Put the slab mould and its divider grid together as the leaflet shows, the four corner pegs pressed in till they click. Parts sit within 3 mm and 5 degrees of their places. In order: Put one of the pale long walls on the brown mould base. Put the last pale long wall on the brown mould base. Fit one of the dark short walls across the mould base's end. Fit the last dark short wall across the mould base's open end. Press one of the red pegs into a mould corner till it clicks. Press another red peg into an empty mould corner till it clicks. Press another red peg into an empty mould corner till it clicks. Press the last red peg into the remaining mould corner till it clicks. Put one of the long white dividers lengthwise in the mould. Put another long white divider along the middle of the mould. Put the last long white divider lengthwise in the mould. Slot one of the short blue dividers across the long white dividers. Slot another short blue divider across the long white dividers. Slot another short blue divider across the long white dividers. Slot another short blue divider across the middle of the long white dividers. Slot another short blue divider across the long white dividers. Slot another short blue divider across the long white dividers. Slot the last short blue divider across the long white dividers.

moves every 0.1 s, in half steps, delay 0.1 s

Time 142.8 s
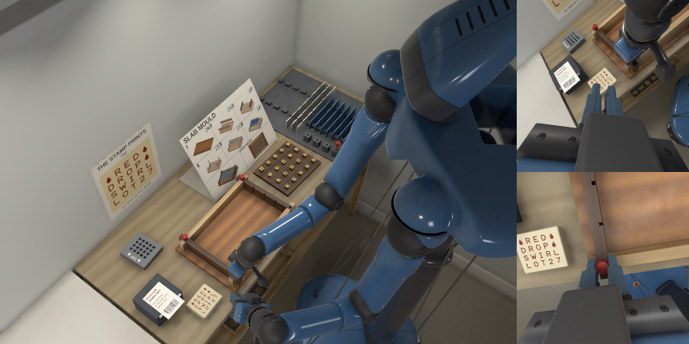C552 R483879437476596516559501580018e559823477 L485838397457562566588545515010e577832390

hold
hold
R501486502
R500462500
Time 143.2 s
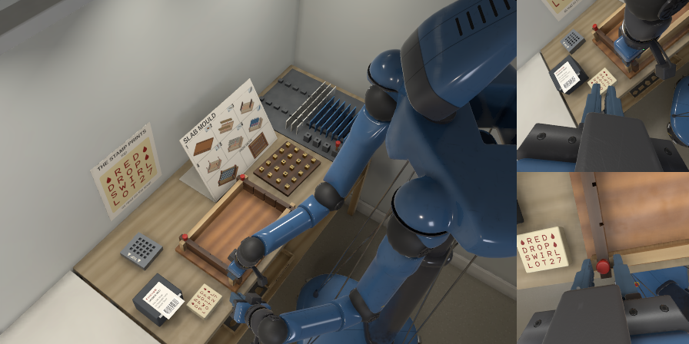C552 R483878437476596516559501580032e559823477 L485838397457562566588545515010e577832390

R500444510
R503438529
R504452556
R505478586499500498500
